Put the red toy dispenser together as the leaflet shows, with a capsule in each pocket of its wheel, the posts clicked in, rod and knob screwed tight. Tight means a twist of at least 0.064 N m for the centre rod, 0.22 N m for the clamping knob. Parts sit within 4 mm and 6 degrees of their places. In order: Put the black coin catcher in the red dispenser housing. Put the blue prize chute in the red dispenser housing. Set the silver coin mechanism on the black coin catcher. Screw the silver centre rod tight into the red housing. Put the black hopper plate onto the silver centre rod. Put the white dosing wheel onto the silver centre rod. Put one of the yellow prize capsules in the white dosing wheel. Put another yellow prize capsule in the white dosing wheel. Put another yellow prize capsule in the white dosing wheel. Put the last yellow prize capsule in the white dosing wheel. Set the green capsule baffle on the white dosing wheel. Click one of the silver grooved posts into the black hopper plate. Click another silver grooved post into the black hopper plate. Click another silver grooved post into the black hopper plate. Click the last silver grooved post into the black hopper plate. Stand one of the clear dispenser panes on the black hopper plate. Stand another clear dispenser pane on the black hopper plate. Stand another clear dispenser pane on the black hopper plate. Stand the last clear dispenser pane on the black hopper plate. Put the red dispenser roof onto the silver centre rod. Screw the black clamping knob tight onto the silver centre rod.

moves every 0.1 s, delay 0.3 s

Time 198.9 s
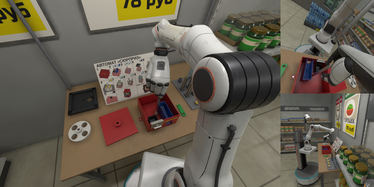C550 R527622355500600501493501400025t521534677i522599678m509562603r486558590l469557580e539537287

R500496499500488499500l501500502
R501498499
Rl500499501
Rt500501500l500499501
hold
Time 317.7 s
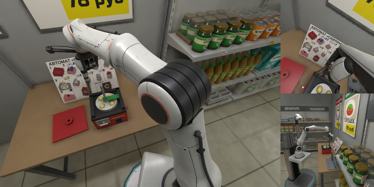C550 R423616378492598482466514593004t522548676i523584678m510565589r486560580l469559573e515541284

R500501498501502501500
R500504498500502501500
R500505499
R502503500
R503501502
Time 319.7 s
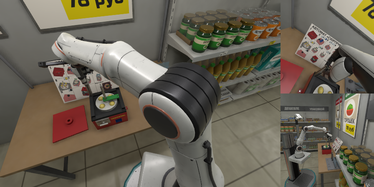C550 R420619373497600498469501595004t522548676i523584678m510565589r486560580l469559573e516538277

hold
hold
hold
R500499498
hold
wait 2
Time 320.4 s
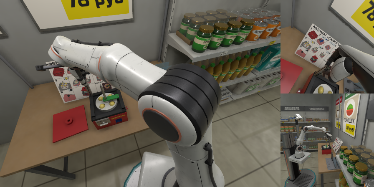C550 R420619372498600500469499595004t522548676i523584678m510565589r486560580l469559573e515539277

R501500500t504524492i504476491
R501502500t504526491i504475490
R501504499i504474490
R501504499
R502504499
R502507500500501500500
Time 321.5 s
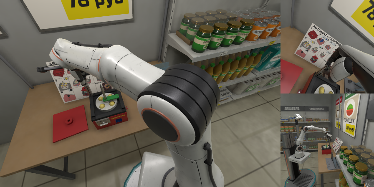C550 R419621373498600501470498595004t522549676i522583678m510564589r486560580l469559573e515539278

hold
hold
hold
hold
Rt502524492i504477491
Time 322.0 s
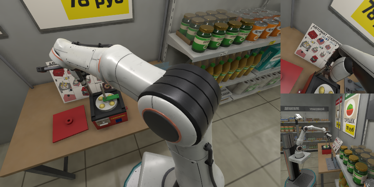C550 R420621373498600501470498595004t522549676i522583678m510564589r485561579l469559572e515539277

R501501499t501511497i502489497
Rt500499500i500501500
Rt500499500
Rt500499500i500502500
Rt500499500
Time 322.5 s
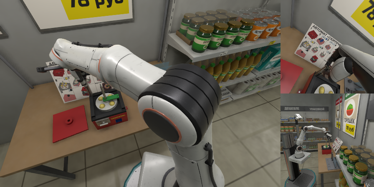C550 R420621373498600501470498595006t522547676i522584678m510564589r485561579l469559572e515538277

Rt500497500i499503500
Rt500490500i499510500m500498507r500498506l501497504
R501495500t500490500i499510500m499499505r500498505l501496505
R501490500t500494500m499498510r500498509l501498508
R504484501m499500506
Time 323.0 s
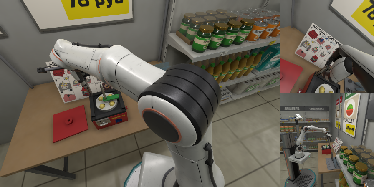C550 R420621372498600501470499595013t521542676i522590678m510564591r485560581l469558574e515539277

R510479503m500502506r500499507l501500505
R523481510m500500503
R538488518m500500503l501500502
R550497523499500499500m500500503r500500501
R555502525m500500503r500500501l500500501
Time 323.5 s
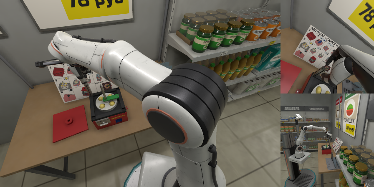C550 R427613376498600501470498595023t521536676i521597678m509562602r486557593l470556583e519537276

R557506526
R557507526500499500500
R557508526m500500501
R557508526
R557510526500500499500
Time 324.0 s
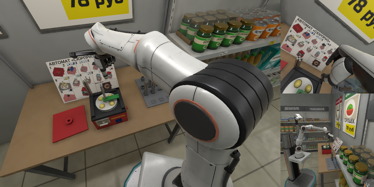C550 R453615389498600500469500595022t521536676i521597678m509562605r486557594l469556584e529534275

R558510527
R557512526501500499500
R555512525
R556514524
R555516525500500499500
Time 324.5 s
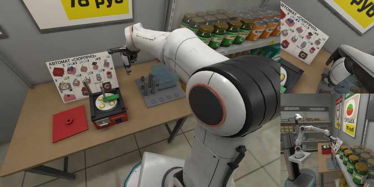C550 R484621404499600500468500595022t521536676i521597678m509562605r486557594l469556584e535534279

R551521523
R547526521501500499500
R535529515
R521529508501500499500
R510527503
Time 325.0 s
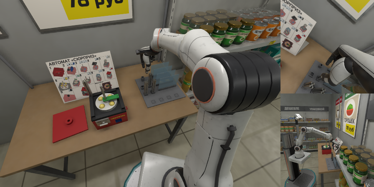C550 R513632418500600499467501594022t521536676i521597678m509562605r486557594l469556584e540538290

R504523500
R501517499
R500510498
R500504498
R500501499
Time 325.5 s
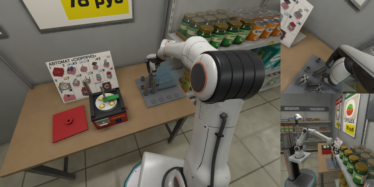C550 R519646420500600499467501594022t521536676i521597678m509562605r486557594l469556584e541541296

hold
hold
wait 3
R500498499501500500500t500502500i500497500
Rt500505500i500495500
Ri500495500
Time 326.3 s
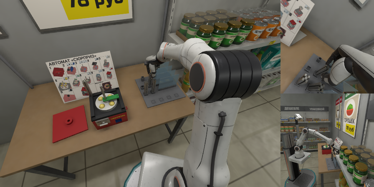C550 R519648420501600500467500594022t521536676i521597678m509562605r486557594l469556584e541542296

Rt500504500i500494500
Rt500504500i500494500
Ri500494500
Rt500504500i501494500
Rt500504500i501494500
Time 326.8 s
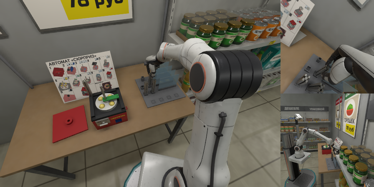C550 R519648420501600500467500594013t521541676i522590678m509562605r486557594l469556584e541541296

Rt500504500i501494500
Rt500502499i500496498
Rt500509497i501490496m500500497r500500497l501500498
Rt501516495i502485494m500499495r500500496l501501496
Rt502518495i503484495r500500496
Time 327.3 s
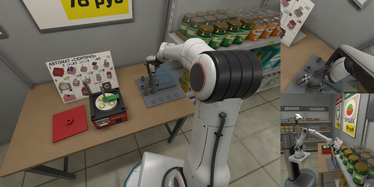C550 R519648420501600501467500594006t522545677i523583679m509562605r486557594l469556584e541541296

R501498499m500500495r500500496l501501496
Rm500500495r500501496l501501497
Rt502516495i502484494m500500496r500501496l501501497
Rm500500496r500501496l500501497
Rm500500496r500501496l500501497
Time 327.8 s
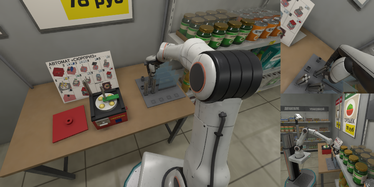C550 R519648420501600501467500594004t521547676i523582678m509562599r486557588l470557579e541541296

Rm500500496r500501496l500501497
Rm500500496r500501496l500501497
R500498498
Rm500501498r499502498
hold
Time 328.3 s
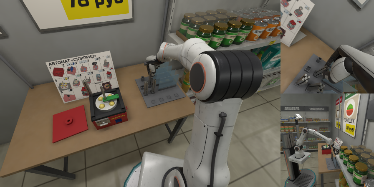C550 R519648420501600501467500594004t521546676i523582678m509562592r486559582l469559574e541541296

R501499499
hold
R501497499
R501493499
R499486498
R496478497499500501500
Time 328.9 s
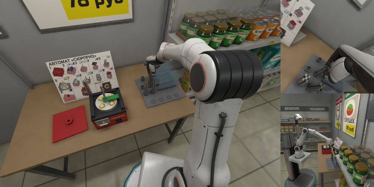C550 R519647420501600501467500594005t521546676i523582678m510563590r485561580l469559572e541541295

R487471493498500501500
R475466486497500501500
R464466481496500501500
R457466478495499501500
R452469476494499502500
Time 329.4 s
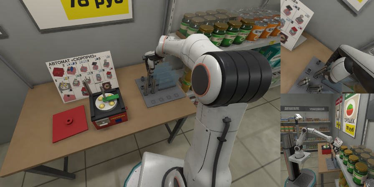C550 R512635417499600498467501594005t521546676i523582678m510563590r485561580l469559572e540539290

R450469475495500502500
R450472474495500502500
R449474473494499503500
R450482474494499503500
R453491476495499502500
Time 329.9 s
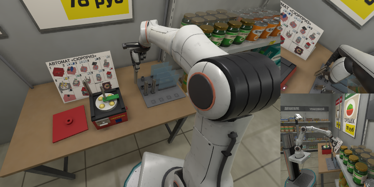C550 R486619404496599490467508594005t521547676i523582678m510563590r485561580l469559572e535536283

R462499480495499502500
R476504486
R489505493498500502500
R497502497
R500499499
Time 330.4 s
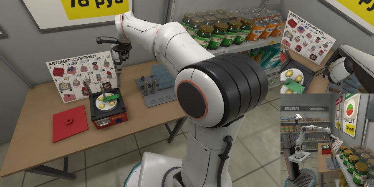C550 R464615392494598482466515593005t521547676i523582678m510563590r485561580l469559572e530536282

hold
hold
R501500499
R501502499501501501500
R501504499501502501500
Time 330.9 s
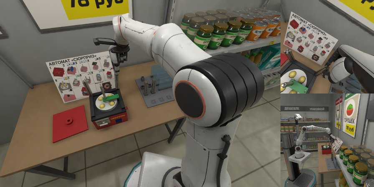C550 R463616392493598481466516593005t521547676i523582678m510563590r485561580l469559572e530536283

R502503500
R502502501
R503500503t503517495m500501499
R502499501502500500500
R500499497503500499500
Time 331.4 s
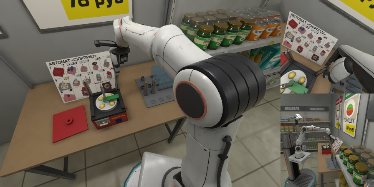C550 R463618392491598482467515593005t521547676i523582678m510563590r485561580l469559572e530536282

R498499493504500498500
R498500493504501498500
R498500493505501498500
R498501493504500498500
R498501493504500498500
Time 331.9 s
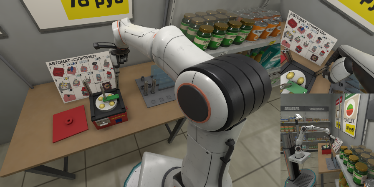C550 R463618392493599487468510594005t522546676i523582678m510564589r485561580l469559572e530535280

R498501493504500498500
R498502493504500498500
R498502493504500498500
R498502493503500498500
R499503494503500498500
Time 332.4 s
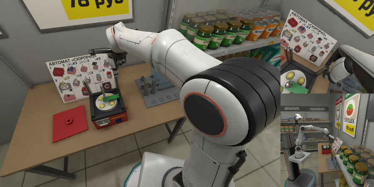C550 R461618389497600495468503595005t522546676i523581678m510564589r485561580l469559572e531534275

R499503495
R500503497501500499500
hold
R501503499
hold
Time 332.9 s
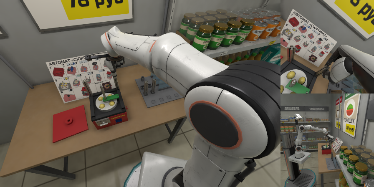C550 R460618387499600501469499595005t522546676i523581678m510564589r485561580l469559572e532533272

R501502499
R501500499
R503498501498500501500
R504495504496500502500
R506494508493500504500
R507495511490499505500
R507497512489499505500
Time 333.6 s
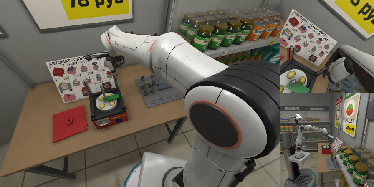C550 R461617388498600498469502595005t522546676i523582678m510564589r485561580l469559572e532533273

R505497509492500504500
R504498504496500503500
R502498500
hold
hold
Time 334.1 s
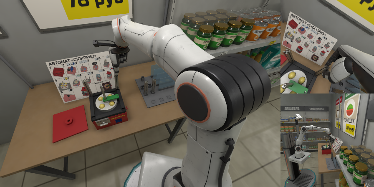C550 R463616392491598482467514593005t522546676i523582678m510564589r485561580l469559572e530536281

hold
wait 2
R502499499
hold
hold
R501499499
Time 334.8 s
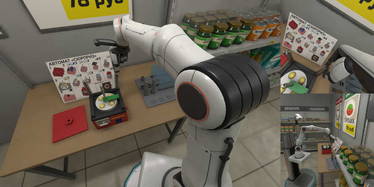C550 R463616392491598482467514593005t522546676i523582678m510564589r485561580l469559572e530536281

hold
hold
R501501499
R500503499
R501503500
R502502501
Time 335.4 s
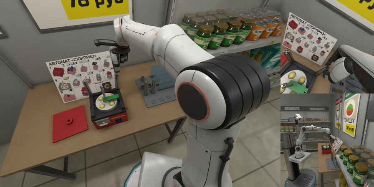C550 R463616392491598482467514593005t522546676i523582678m510564589r485561580l469559572e530536281

R502501502
R502500502501500499500
R501499499503500499500
R499498495504500499500
R498499492504500498500
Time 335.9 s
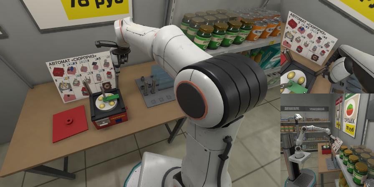C550 R463618393492598483467514593005t522546676i523582678m510564589r485561580l469559572e530536282

R497499493504500498500
R498500494504500498500
R498499494504500498500t502517495i503485495
R498499493504500498500
R498499493504500498500
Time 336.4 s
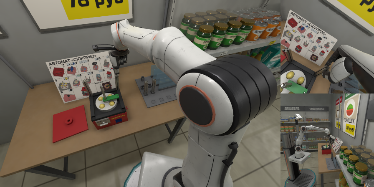C550 R462618391494599489468509594005t522547676i523582678m510564589r485561580l469559572e531535278

R498500494504500498500
R498500494504500498500
R499500493504500498500
R499500494503500499500
R499500496
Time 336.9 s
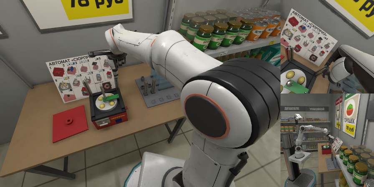C550 R461619388498600497468503595005t522547676i523582678m510564589r485561580l469559572e531533274

hold
hold
Rt502520493i502482493
R501501499t503525491i503476491
R501503499t503526491i504476490
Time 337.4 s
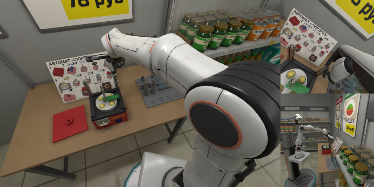C550 R460619387500600500468500595005t522547676i523582678m510564589r485561580l469559572e532533272

R501504499i505475490
R501504499
R501505499500501500500
R501507499
R501509498
